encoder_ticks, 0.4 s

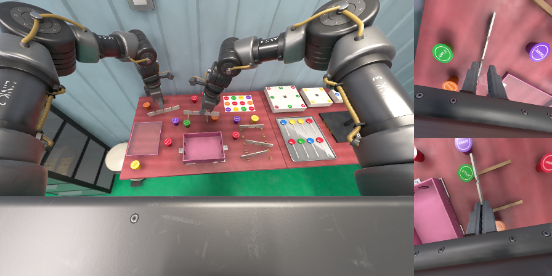R joints 100 5 -119 84 -42 13 -92, 561 23 91, 3 34 -94, 100 -6 1, 2. L joints 99 17 -127 69 -60 20 -105, 630 235 65, 0 0 -100, -94 -33 0, 18. Torso joints 719. Base. Head 0 60. Camera 118 0 598, 50 0 -86, 0 -100 0
3184,2104,695,3009,1565,2201,999,2,3177,2237,600,2837,1363,2277,849,18,719,0,0,2048,2047,2727

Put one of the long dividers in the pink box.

3200,2149,712,3301,1566,2040,1112,0,3179,2238,601,2839,1362,2277,850,18,717,0,0,2048,2047,2727
